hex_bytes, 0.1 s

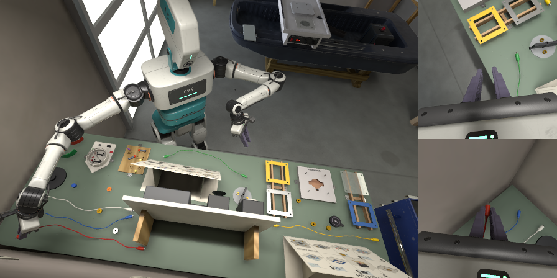R -687 935 113, -51 79 -34, -56 0 83, 13. L 270 964 587, 42 88 -21, -45 0 -89, 25. Base. Camera 1112, 5 85 53, 100 -6 0

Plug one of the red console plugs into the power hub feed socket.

85479A6D2849845785FF1800800800800800800CE1800800800
